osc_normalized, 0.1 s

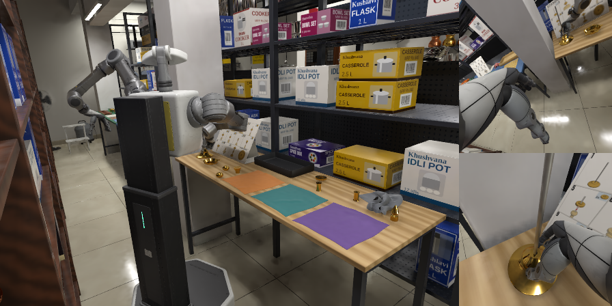R 643 292 41, -9 47 -88, 99 16 -1, 31, tips 13 19 134, 17 84 136, 7 48 68, -11 47 60. L 100 652 269, 0 0 -100, -100 0 0, 104, tips 9 10 133, 25 -112 135, 7 -113 135, -11 -113 131. Base. Camera -914 -985 597, 79 54 -28, 55 -83 -6

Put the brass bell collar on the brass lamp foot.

[0.001, -0.003, -0.004, 0.000, 0.000, 0.000, 0.35, -0.002, -0.010, 0.001, 0.000, 0.010, 0.001, 0.000, 0.000, 0.000, 0.000, 0.000, 0.000, 0.000, 0.000, 0.000, 0.000, 0.000, 0.000, -1.00, 0.000, 0.000, 0.000, 0.000, 0.000, 0.000, 0.000, 0.000, 0.000, 0.000, 0.000, 0.000, 0.000, 0.000, 0.000]
